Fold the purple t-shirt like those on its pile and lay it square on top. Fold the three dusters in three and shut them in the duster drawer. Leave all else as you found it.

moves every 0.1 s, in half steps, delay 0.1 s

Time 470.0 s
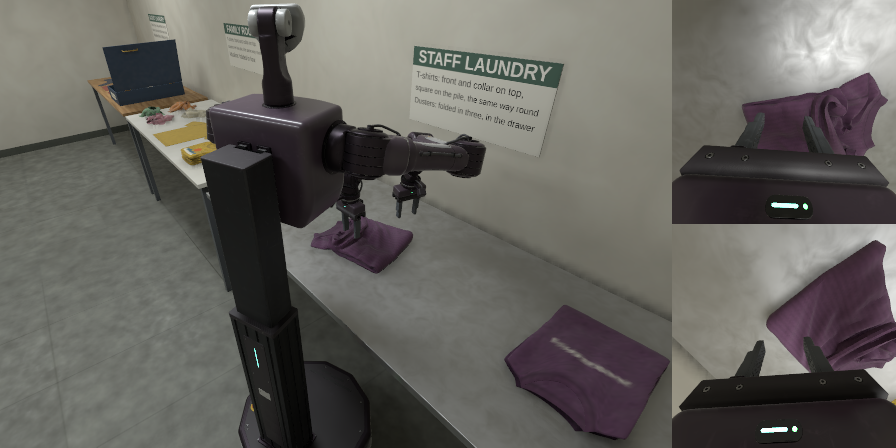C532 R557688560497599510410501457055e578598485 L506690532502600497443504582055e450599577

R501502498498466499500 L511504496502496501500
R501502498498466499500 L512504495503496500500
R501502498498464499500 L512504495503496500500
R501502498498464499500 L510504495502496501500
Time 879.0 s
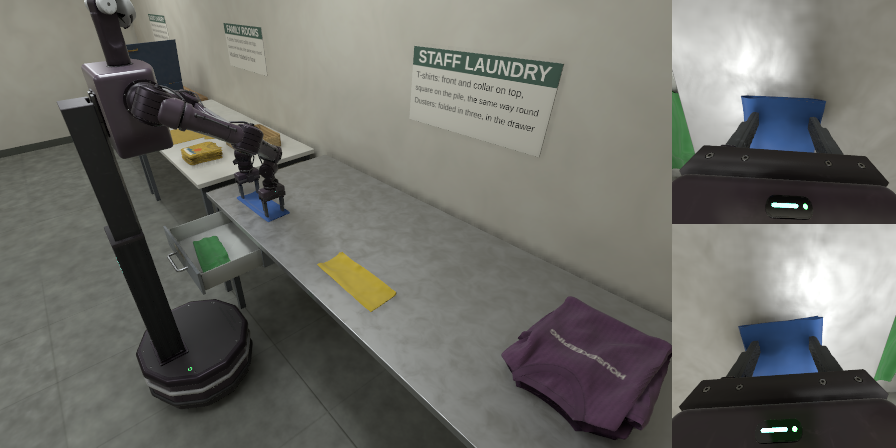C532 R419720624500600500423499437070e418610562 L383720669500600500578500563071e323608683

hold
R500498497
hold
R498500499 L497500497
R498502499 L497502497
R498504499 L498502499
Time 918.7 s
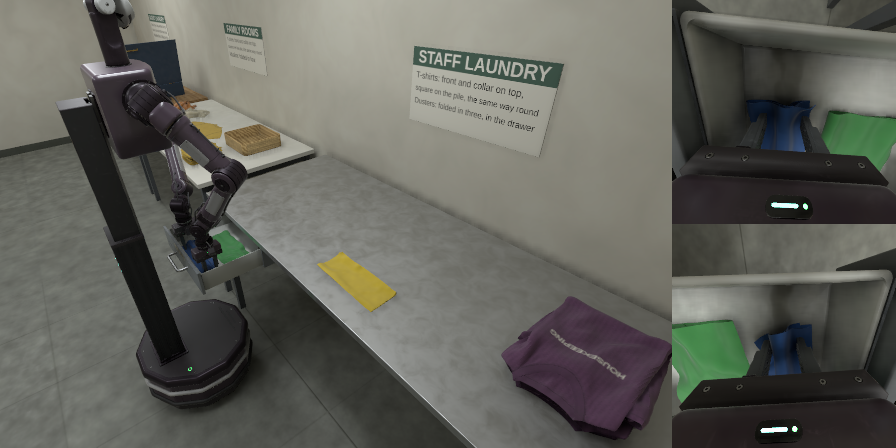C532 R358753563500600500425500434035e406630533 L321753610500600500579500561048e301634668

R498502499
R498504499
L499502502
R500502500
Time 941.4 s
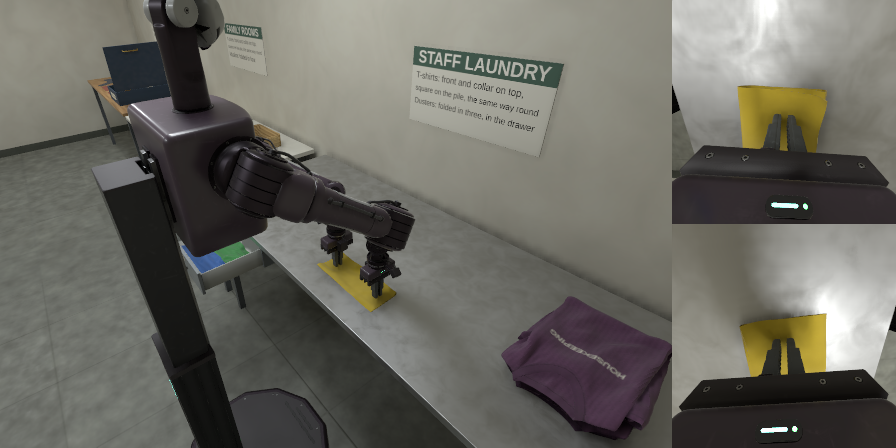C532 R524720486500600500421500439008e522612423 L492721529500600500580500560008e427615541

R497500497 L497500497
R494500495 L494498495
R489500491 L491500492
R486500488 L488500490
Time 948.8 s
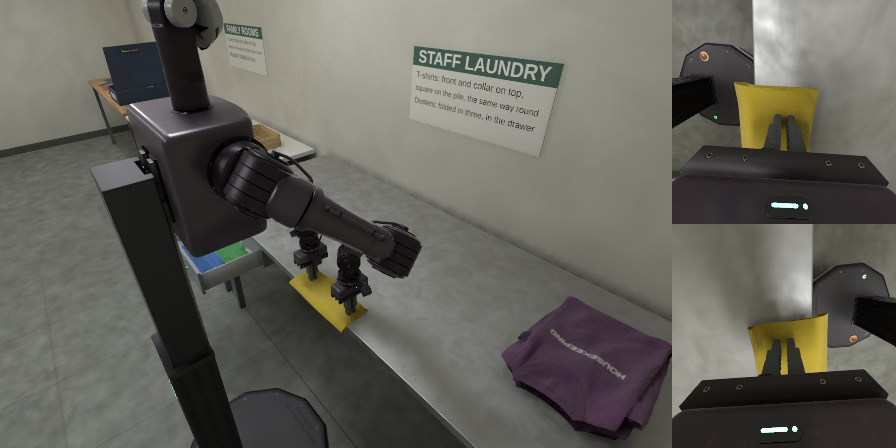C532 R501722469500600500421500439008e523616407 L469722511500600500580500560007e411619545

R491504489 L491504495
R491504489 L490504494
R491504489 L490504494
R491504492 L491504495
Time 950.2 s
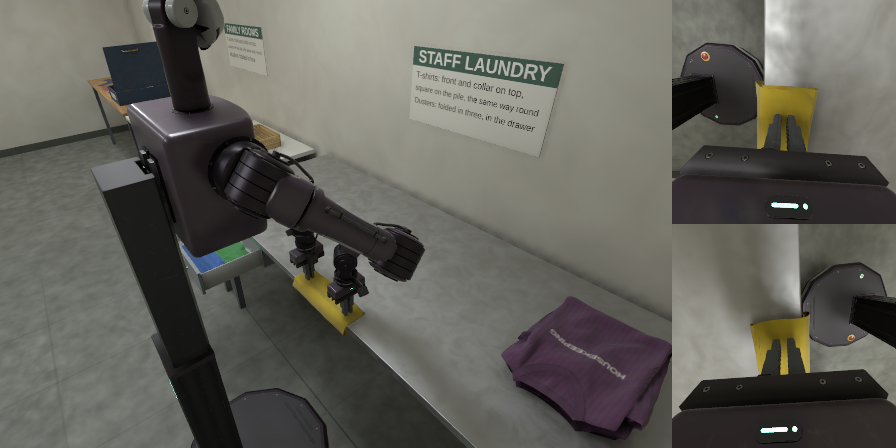C532 R499719467501600501420501440013e524616404 L467719510502600500580498560007e408618546

R489480491513500490500 L488480495506500487500
R488494487520498483500 L481494491511502478500
R483500483521498479500 L475498489515504473500
R482496484522498477500 L475496489516502472500
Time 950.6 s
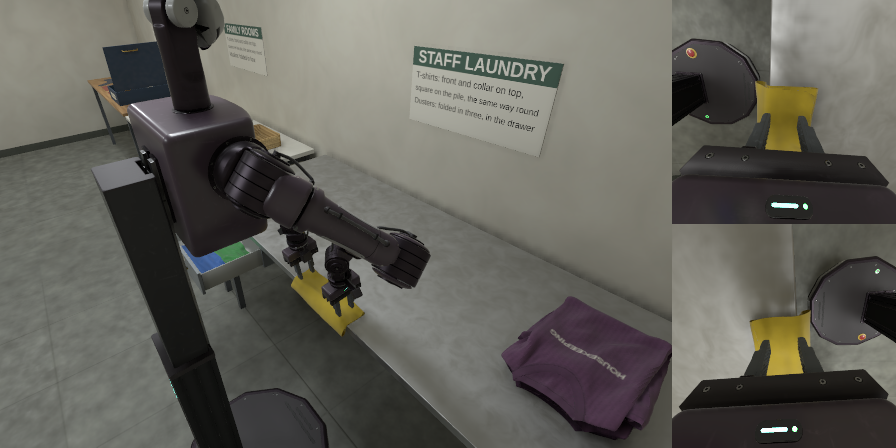C532 R497715465510599512421515440039e525614397 L464715509514599506579485559038e401616549

R482496484524498478500 L475498489515502473500
R482498484523498480500 L478498489515502473500e478478513
R483498486523498480500 L479496490515502473500e504478514
R486496485523498480500 L479496490515502473500e525484511
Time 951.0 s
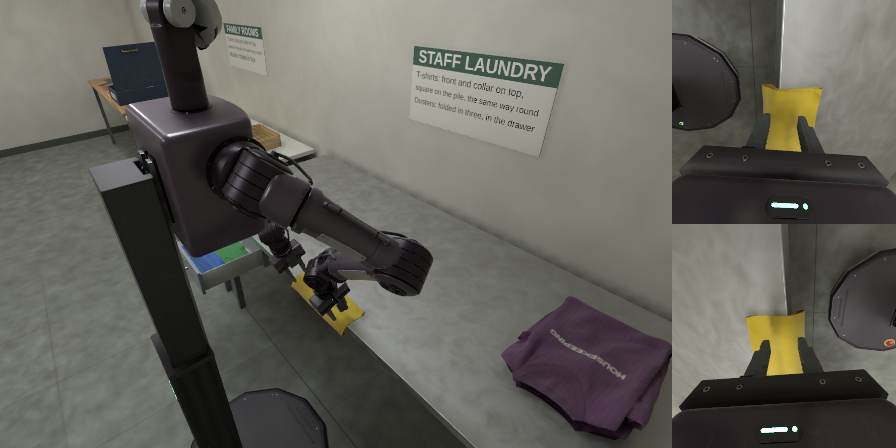C532 R493715462525593528426537443039e525612390 L459715506534593517575463555038e392612552

R486496485521498481500 L480496493514500475500
R486494488520498483500e501498575 L480496493512500476500
R485496490520498483500e482526548 L481496494514502478500e537528482
R486496488519500484500e462556499 L484496494513502479500e523538473
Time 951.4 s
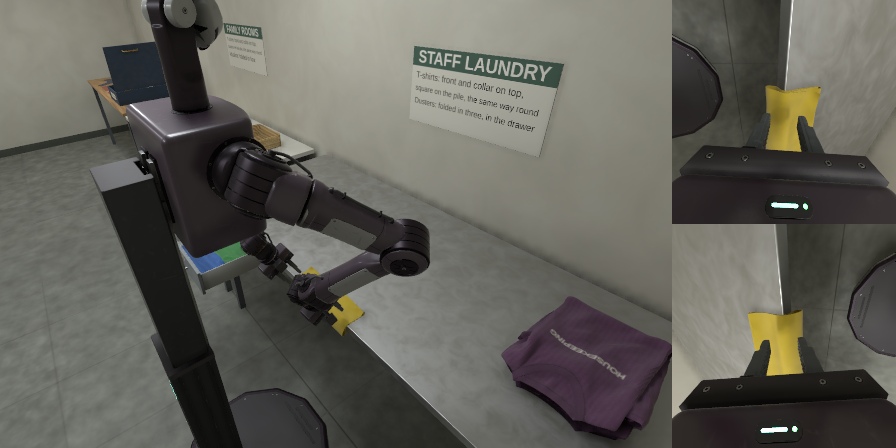C532 R490714459537583542434555449039e528610401 L454714505550583525567445550038e399611553

R490496484516500485500e453566478 L484496491511500481500e516542469
R492500485517500483507e448566487 L487500491514500478508e508550460
R492510491522498477500e434572494 L490508494517502475500e493562447
R489514498525498474500e419576462 L494514492518502470500e467566437
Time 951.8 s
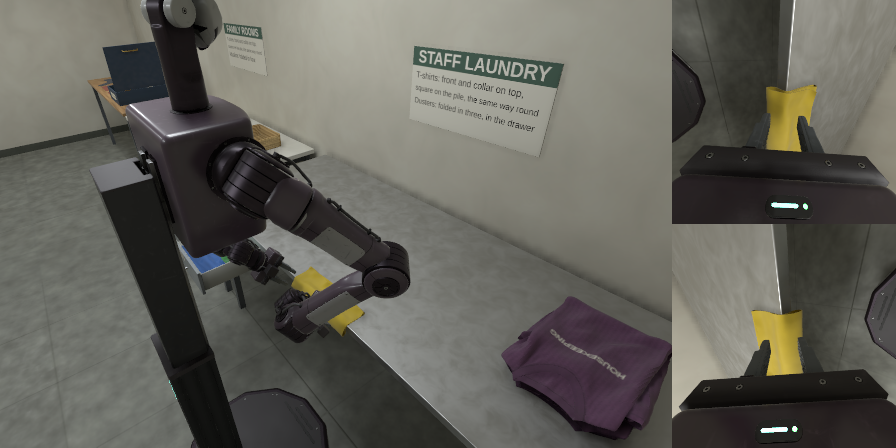C532 R488714456546572552442568456039e519622400 L451714504562572531558431543038e402620546

R489514498525498474500e407570415 L494514492518502470500e434564433
R492514491523498473500e402554402 L491514492519502472500e411554429
R495516488522498471500e401542422 L491514495522502471500e409544422
R495516490523498473500e399536445 L491516495522502471500e421538414
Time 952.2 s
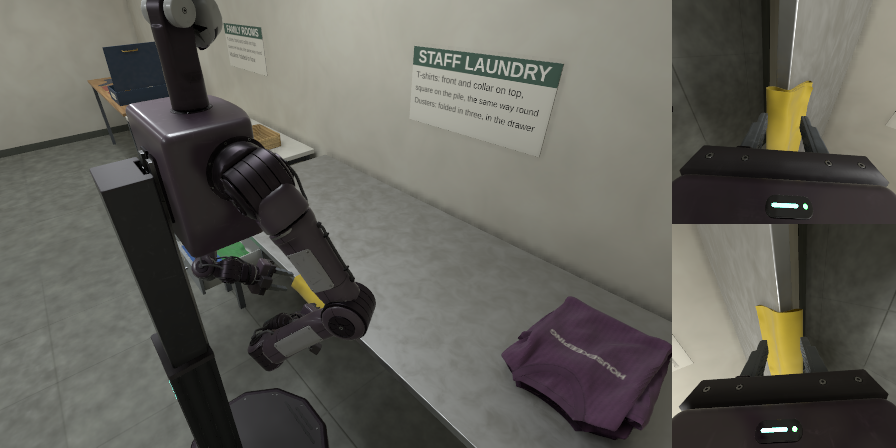C532 R486717456557552563459585468046e500637387 L449717502576552538542415531046e389633532

R494518492523498473500e395530462 L491518495520502470500e438534404
R492518491523498473500e386526479 L491516495520504470500e453530396
R492516491523496473500e375522498 L491514495520504470500e468528380
R491514489521496476500e377516518 L488514495519502474500e489524375
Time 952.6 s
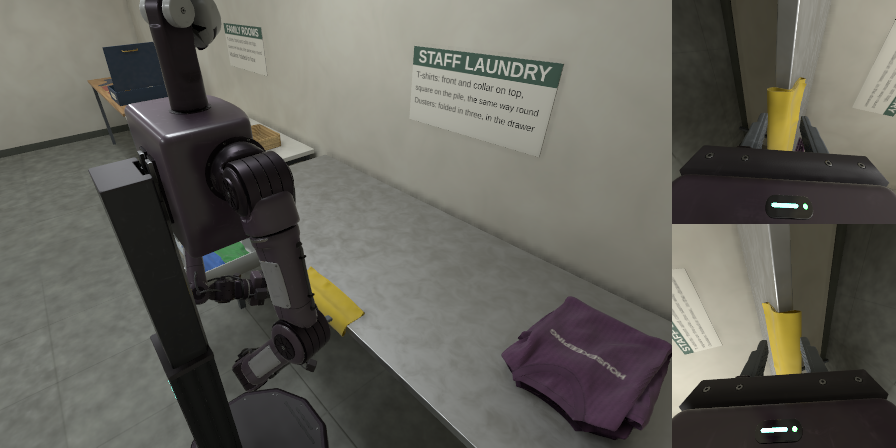C532 R484721455565527572478596483046e476643379 L448721501587527542522404516046e375641512

R494510492516498482500e402510531 L491510495514502481500e507516397
R497508495509500489500e430506535 L494506498508502488500e516510426
R498508496507498492500e445502537 L497506500507500492500e520506440
R503506505505498491500e449500543 L508502509511500491500e534506437
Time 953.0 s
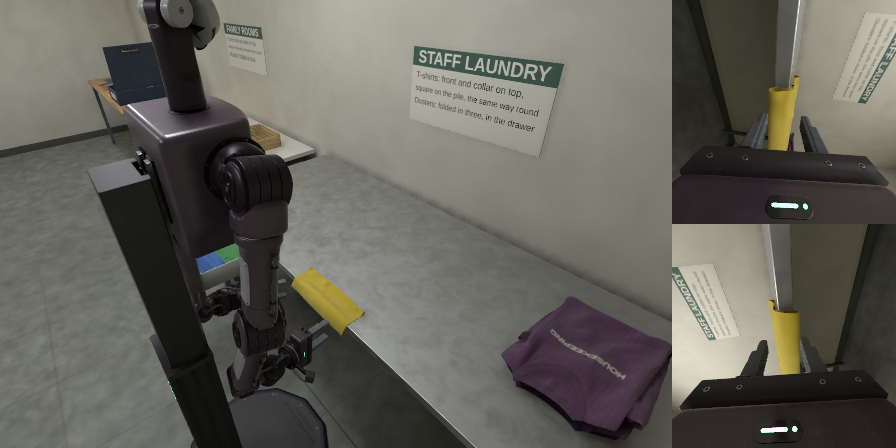C532 R483723453566511575491599493046e455646385 L446723501590511543509401507046e375645490

R502506504505498491500e454498547 L508502509509502489500e546504437
R491506489505500494500e458494546 L487508491e548500441
R485506484504500498500 L480508483e533498462
L491504489e512500486
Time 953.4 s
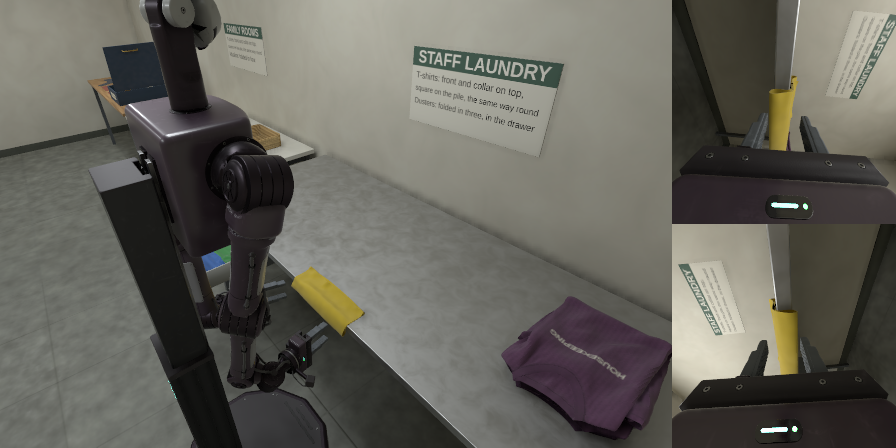C532 R482724452565505575496600497046e445645395 L445724500590504543504400502046e383646476

R500498497
hold
hold
hold
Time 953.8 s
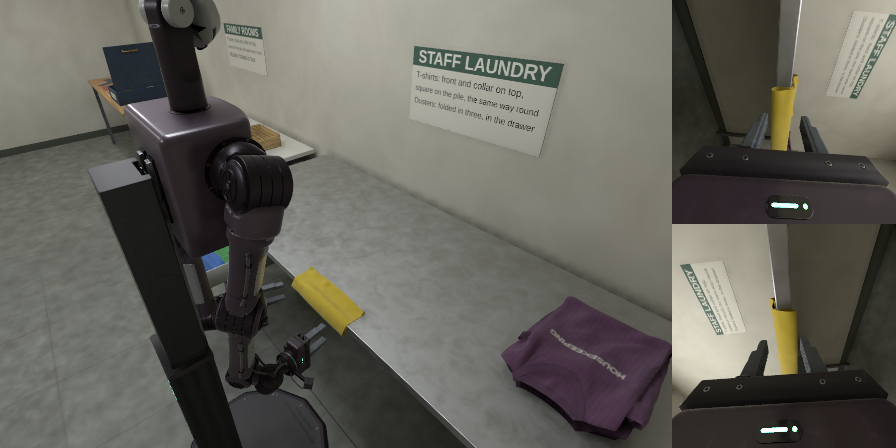C532 R481724452565504576496600497046e444645396 L445724500590504543504400502046e384646474

hold
R502500501
R503502503
L502500501
hold
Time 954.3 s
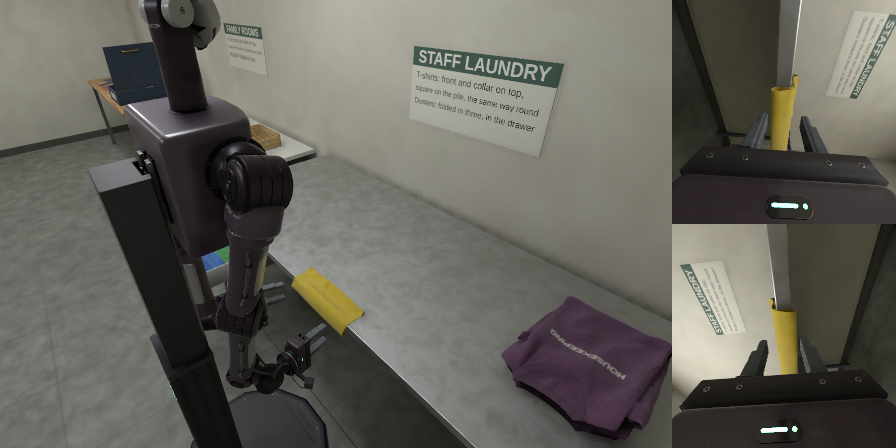C532 R482725452565504576497600497046e444645396 L445724500590504543504400502046e384646474

hold
hold
R502500501500500500516 L500500500500500500516
R505500504 L506500502
R509500505 L509500505
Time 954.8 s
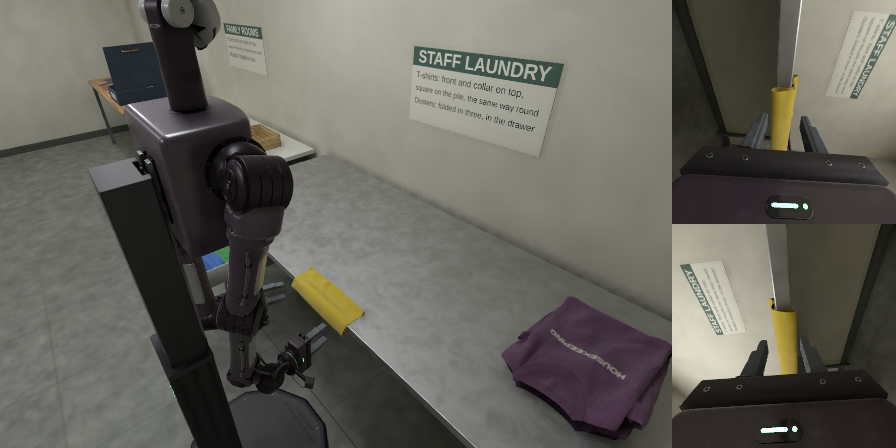C532 R482725453565504576496600497046e444645396 L445725500590504543504400502046e385646474

R509502505501500498500e503500500 L509500505498500499500e496500505
R508502507e501500498 L509502505e493500505
R508500507e503502497 L508502507e497500503
R509500505e505502497 L508502507e499500504
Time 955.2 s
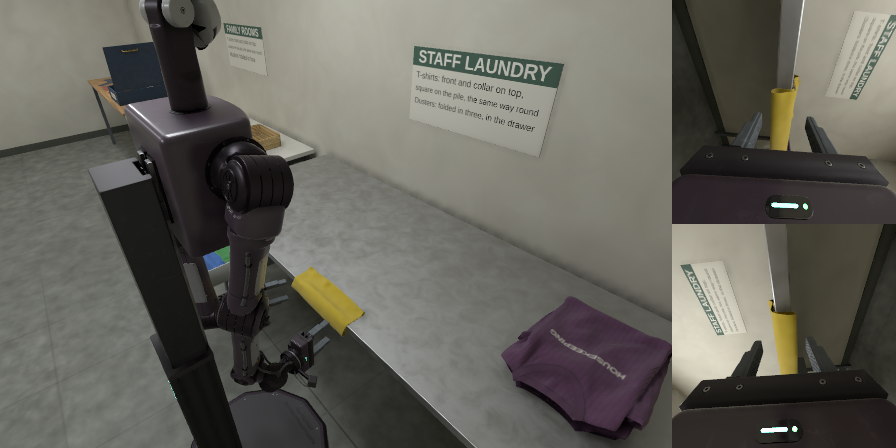C532 R484725454565503576497600498062e445645396 L447725501590504543503400503062e385646476

R509500505e506502500 L509500505e499500504
R508502507e503502503 L509500505e500500503
R508502507 L509500505e500502503
R508500507 L509500505e499502502
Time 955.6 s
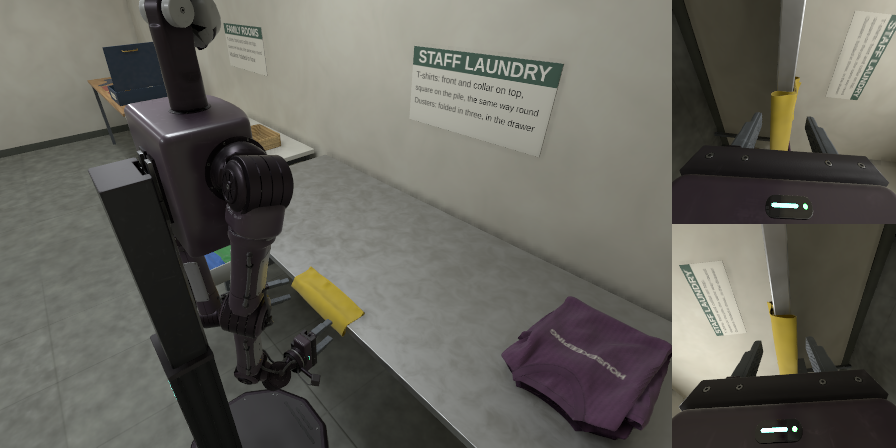C532 R486725455565503576497600498062e446646396 L449725503590504543503400503062e384646476

R509500505 L509502505e497500503
R509500505 L508500507e497502503
R509500505e504502498 L508500507e496502505
R508500507e504502495 L509500505e496502505
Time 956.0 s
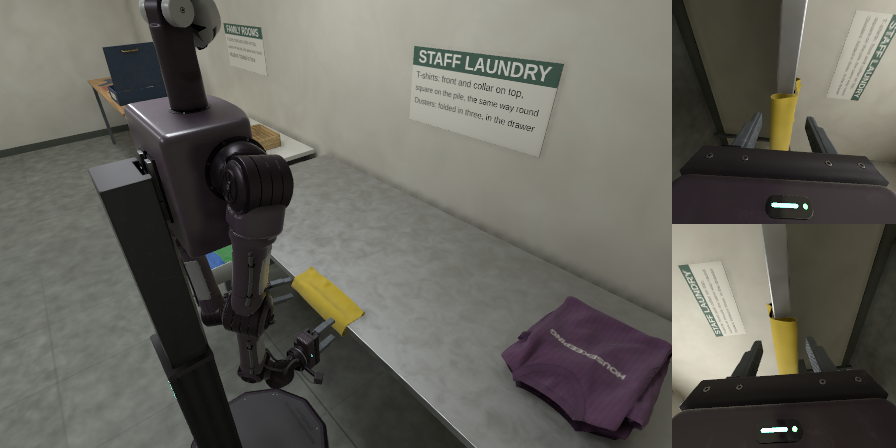C532 R488725457565503576497600498062e447646396 L452725504590504543503400503062e384646478

R509498505e502502494 L509498505501500498500e496502505
R509498505e504502495 L508498507
R510500506e504500495 L508500507500500500500
R509500508e503500497 L509500505e496500507
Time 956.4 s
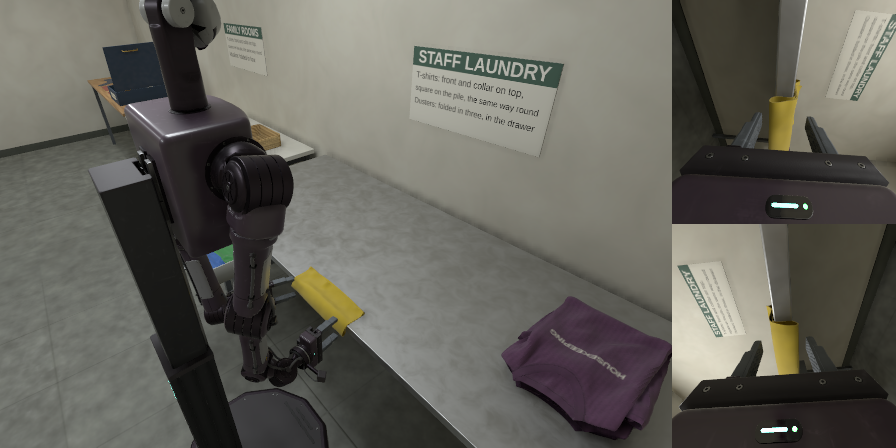C532 R490725458565503576497600498062e448646396 L453725505590503543502400502062e384646478

R508500507e503502500 L509500505e493502508
R508500507 L508500507e495502506
R509498505 L509498508
R509498505 L509498505
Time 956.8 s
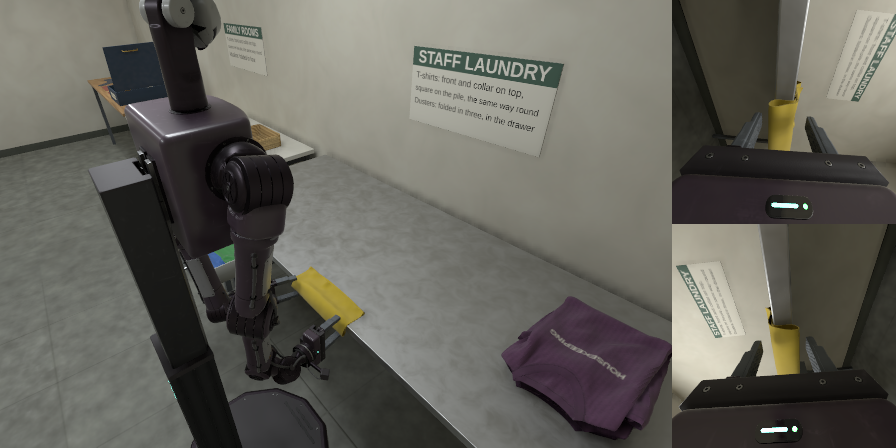C532 R492725460565503576497600498062e449646395 L455725507590503543502400502062e383646480

R507500504 L509500505
R506500505 L508500507
R508500507 L508498507
R509498505 L508500507
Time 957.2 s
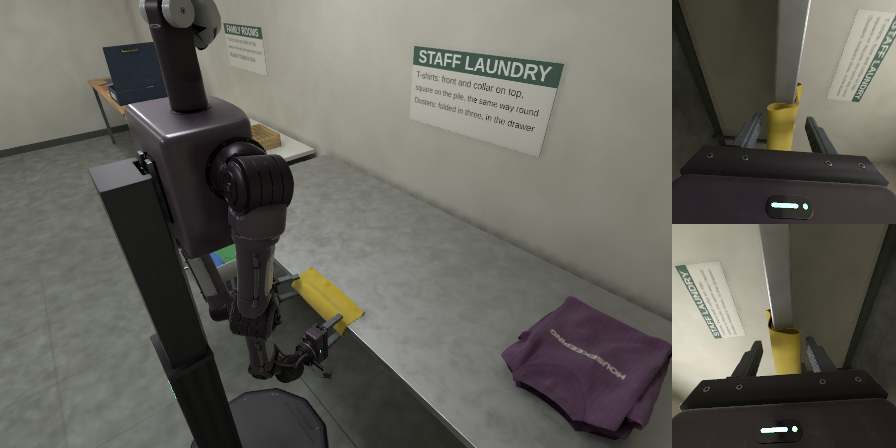C532 R494725461565503576497600498062e450647395 L457725508590503543502400502062e384647481

R509498505 L509500505
R509500505 L509498505
R506498505500500500497 L507496504500500500497
R503492503500500500497 L503492503
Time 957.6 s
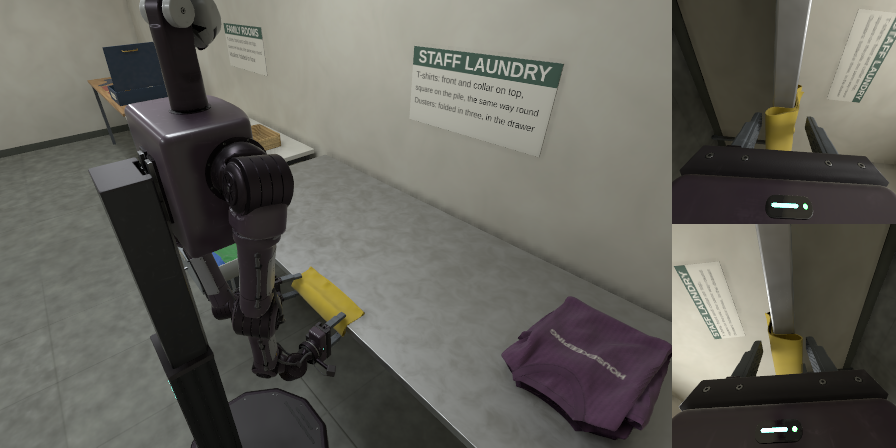C532 R496725462565503576497600498062e451647396 L460725510590503543503400502062e385647482

R500488500 L500490500
R495490496 L497490497
R492492493 L492492493
R491496492 L489496491
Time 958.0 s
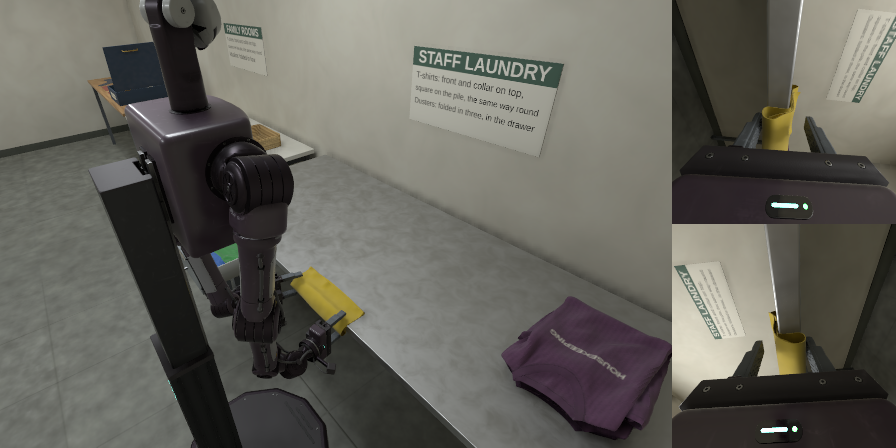C532 R496724462565504576497600498059e453647392 L460723510590503543503400502059e382646484

R490498494 L490498494
R490500494 L490498494
R491498492500500500496 L490498494500500500496
R494494495 L494494495
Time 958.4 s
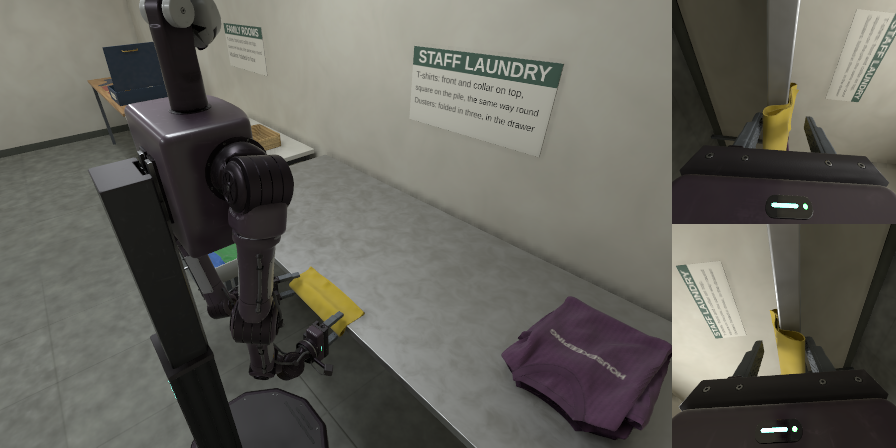C532 R494723461565503576497600498055e452646391 L457723508590503543503400502059e380646484

R497490497501500498496 L497490497
R498488499 L498488499
R498488499500500500496 L498488499500500500496
R500488500 L498488499
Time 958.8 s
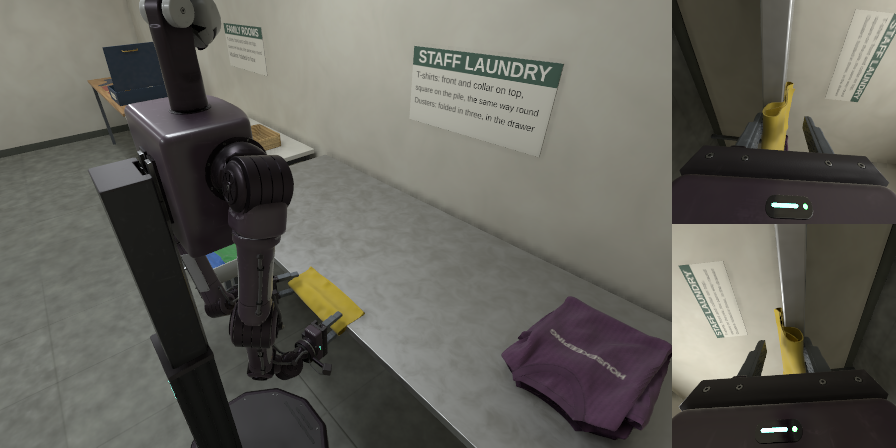C532 R494721461565503576497600498047e452646388 L457721508590504543503400503051e377645485

R500488500500500500496 L500488500501500498496
R500488497 L501488498
R500488497500500500496 L500488497500500500496
R498490499 L498490499
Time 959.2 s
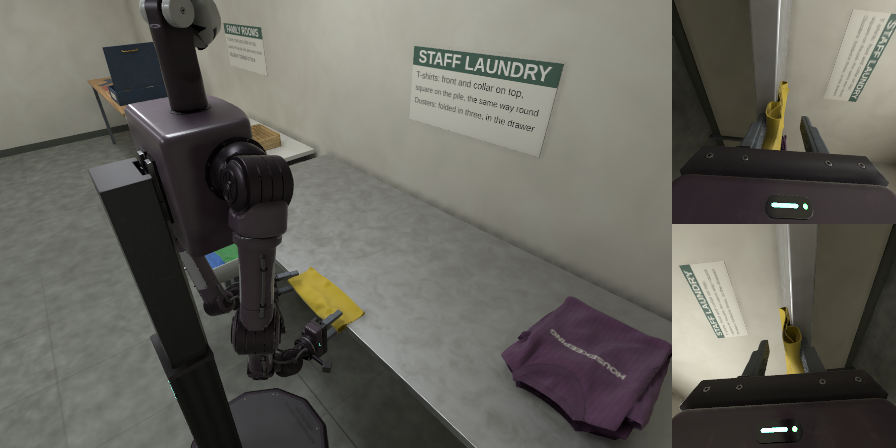C532 R494719461565503576497600498039e454646384 L457719508590503543502400502043e374645487

L498494499500500500496
hold
hold
hold
R500500500500500500497 L500502500500500500497
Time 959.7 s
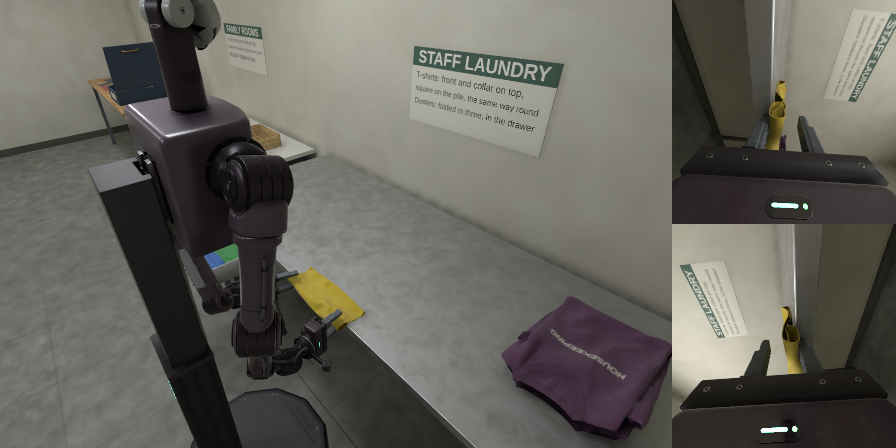C532 R494718461565503576497600498039e454645382 L457718508590503543503400502039e372644489

R500502500 L500502500499500502497
R500502500499500502500 L500502500499500502497
R500502500497500503497 L500504500499500502500
R500502497497500503497 L500504500499500502497
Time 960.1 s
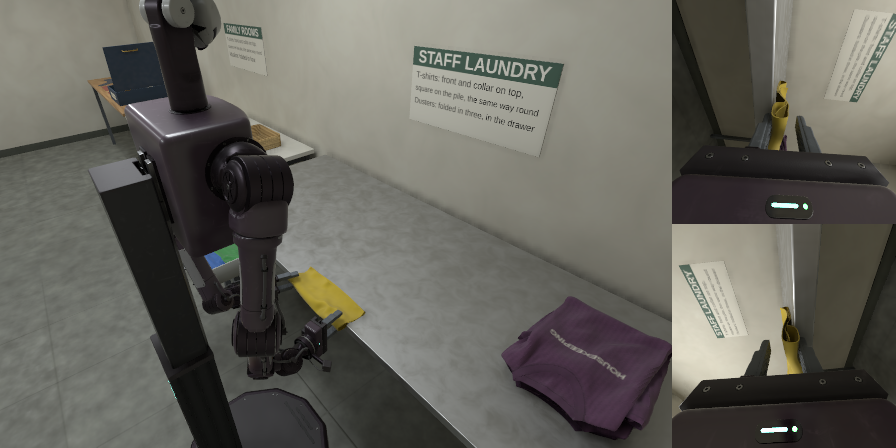C532 R494718461565504576497600498036e455645382 L457718508590504543503400503033e372644489

R500504497 L500502500499502502500
R500504500499500502497 L500502500499502502497
L500504500499500502500
R500502500499500502497 L500504500499500502497
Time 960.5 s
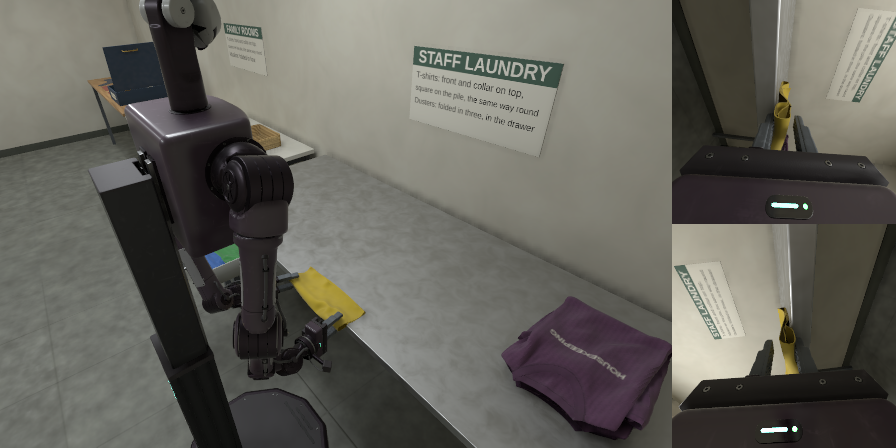C532 R494719461565506576495600496030e455645381 L457719508591506542505400504027e371644490

L498502499499500502500
R498502499499500502497 L498502499500500503497
R498502499 L498502499499500504500
R498502499499500502497 L500502500499500502497
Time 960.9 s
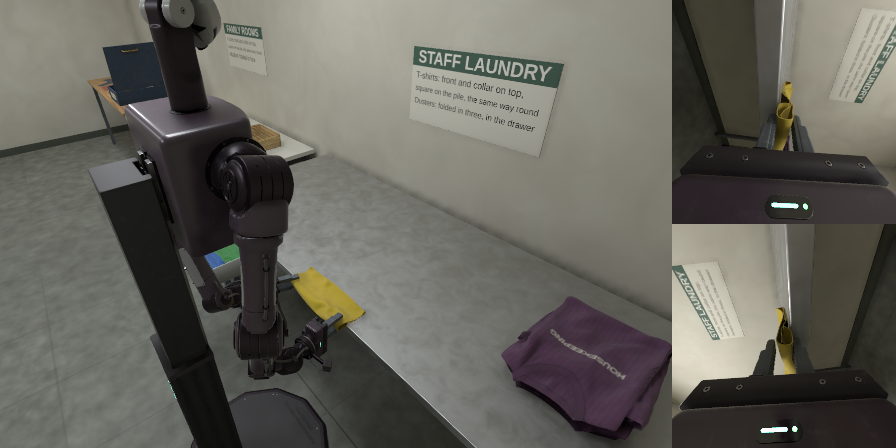C532 R494720461565508575494600495024e456645380 L457720508590508542506400505021e371644490

R498502499 L498502499499500502500
R500502497499500502497 L498502499499500502497
R501502498497500503500 L498502499499500502500
R500502500499500502497 L500500497499500502497
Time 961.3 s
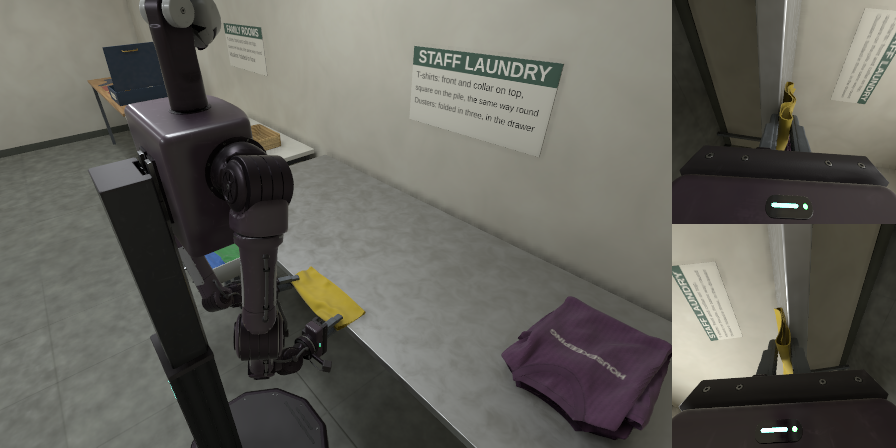C532 R494720461565509575493600494018e456645380 L457721508590510542508400506015e370644491

hold
R497500500500500500497 L500500500500500500497
hold
R498498499500500500497 L500498500500500500497
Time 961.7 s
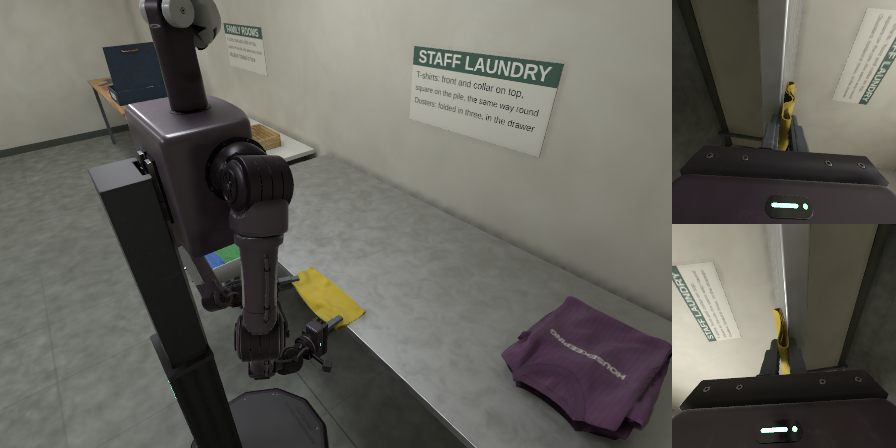C532 R494721461565510575492599494012e456645379 L457721508590510542509401506012e370644492

hold
R500500500500500500497 L498500499
R500500500
hold
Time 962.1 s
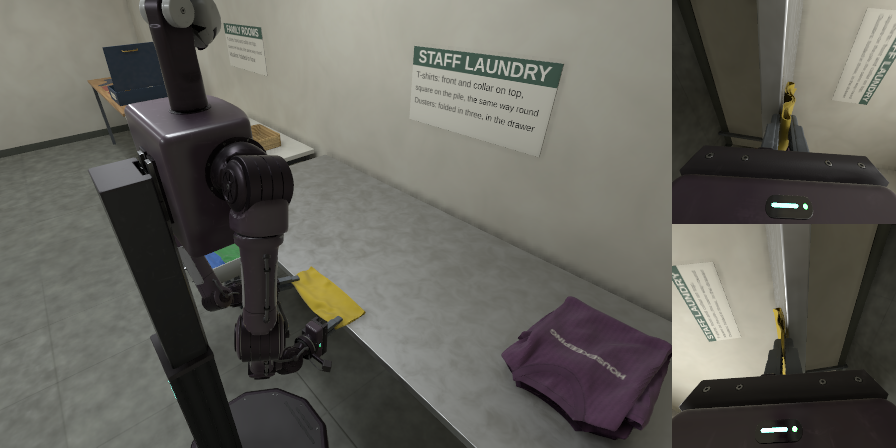C532 R494721461565510575492599493004e456645379 L457721508590511542509401506012e370644492

hold
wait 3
R497500497
hold
R498498499
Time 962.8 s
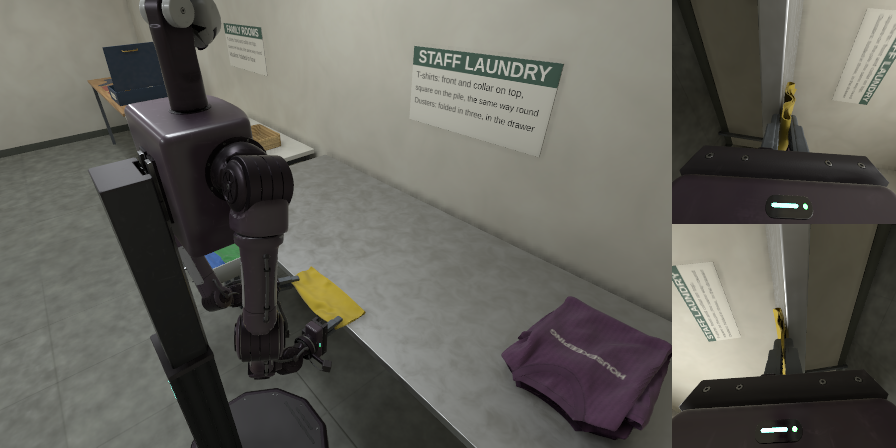C532 R494721461565510575492599493004e456645379 L457721508590511542509401506012e370644492

hold
hold
R500496497499500504497 L498494499499500502497
R500492497496500507500 L497490497496500505497
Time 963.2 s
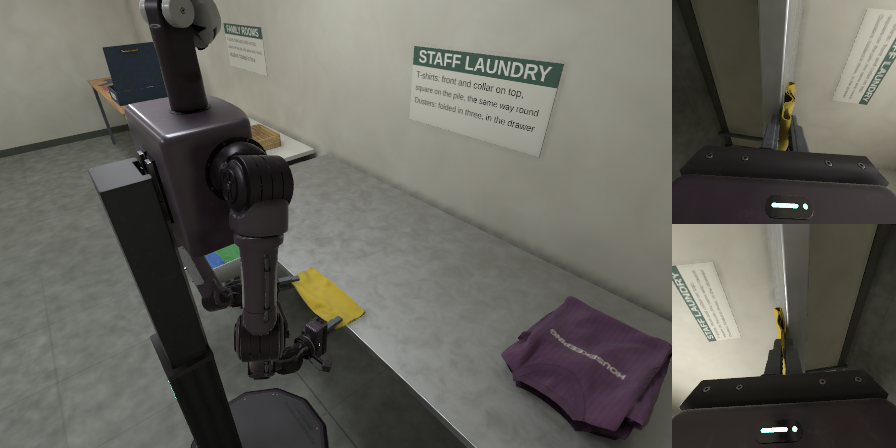C532 R494721461565511575491599493004e456645379 L457721508590511542509401507012e370644492

R497490497495500506500 L495490496493500508505
R496490499495500506505 L495490496493500508500
R497490497493500508500 L497488497495500506505
R498490496495500509500 L498488499495500506500
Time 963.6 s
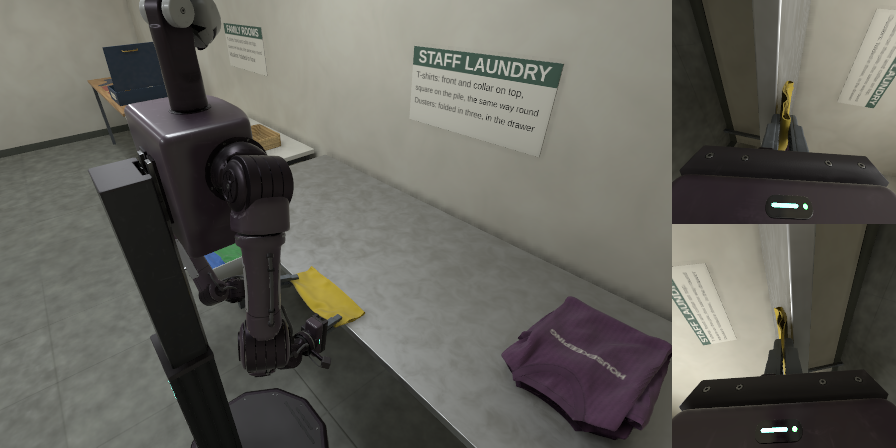C532 R493719460564517575486598490004e460643373 L456719508589517542514402511011e365641497

R501486498491500513500 L501484498490500512500
R503480503486502517500e541480461 L503478500487498518500
R503476503484502518500 L503476503486498519500
R503476503484502518500 L503478503486498519500
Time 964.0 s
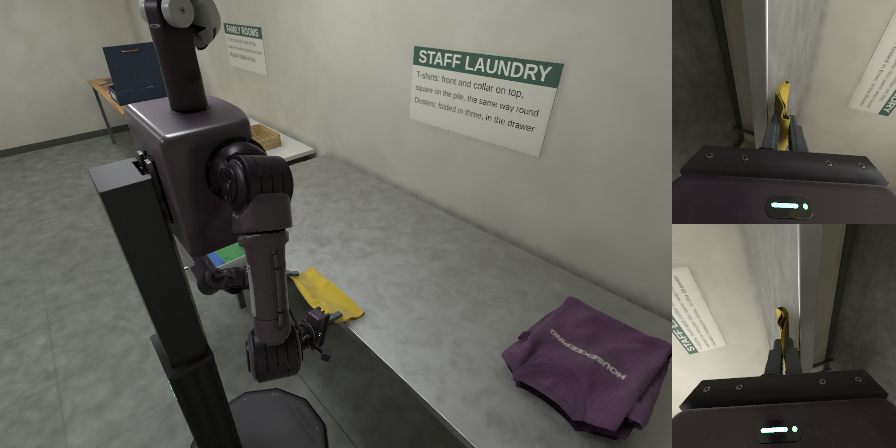C532 R493715461563530572475595482004e466639365 L457715508586530541524405519011e359637504

R502476501484502518500 L503476503486498519500e483476541
R502476501484504518500 L504474501487498518500
R503476503487502515500 L504474501488498516500
R506474502490502512500 L503474503490498515500
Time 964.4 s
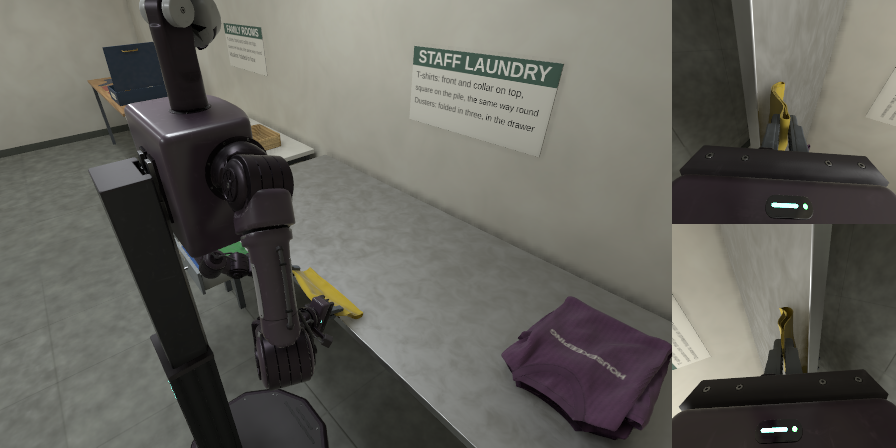C532 R494710461559547566462588472004e472635358 L458710508580546538537412528011e355631513

R506472502490502512500 L503474503491498513500
R503474503490502512500 L503474503492498512500
R503474503488502511500 L503474503492498512500
R504474501488502511500 L503474503491498513500
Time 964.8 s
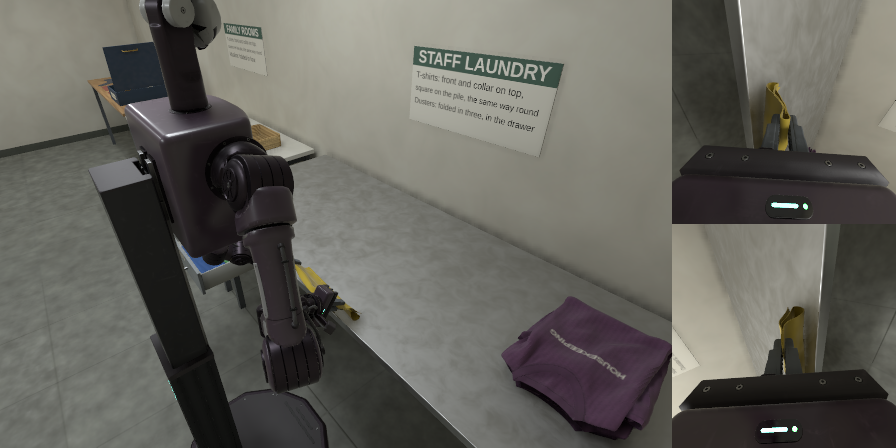C532 R495705462555557561454581465004e476632355 L459704509574557536546418535011e353628518

R506474502490502512500 L505474504491498513500
R503474503491502511500 L504474501492498512500
R502484501495500506500 L502482501496498507500
hold
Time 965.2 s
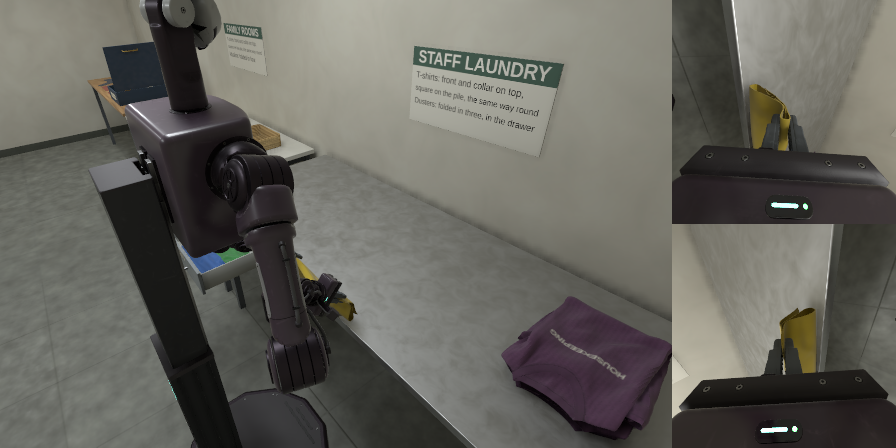C532 R496699463550566556447575460004e478630354 L460699510568566534553425540011e352625521

R498498499500500500500
hold
hold
hold
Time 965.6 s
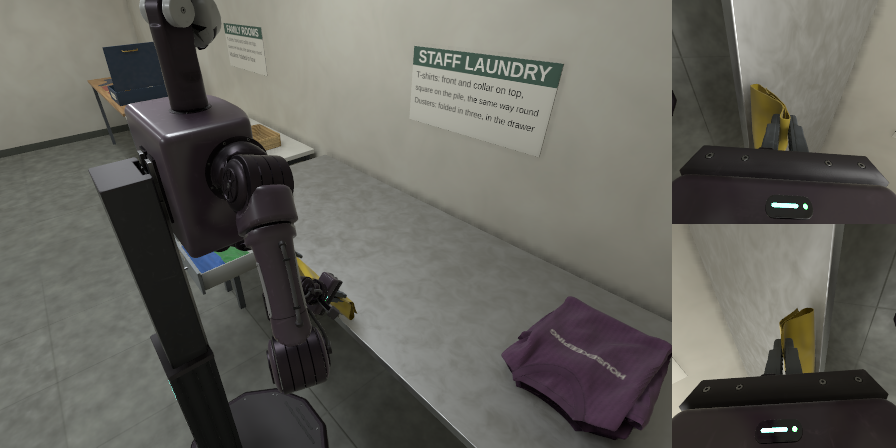C532 R496699463550566556447574460004e479630353 L460699510567566534553425540011e352625521

hold
hold
hold
hold
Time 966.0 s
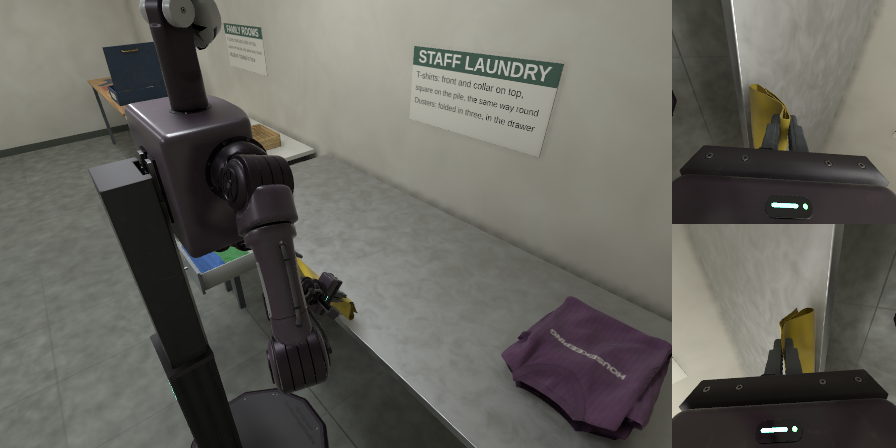C532 R496699463550566556447574460004e479630353 L460699510567566534553425540011e352625521

hold
hold
R483498486496502505500 L484498488496500505500
R467496474491504508500 L468496475494498510500
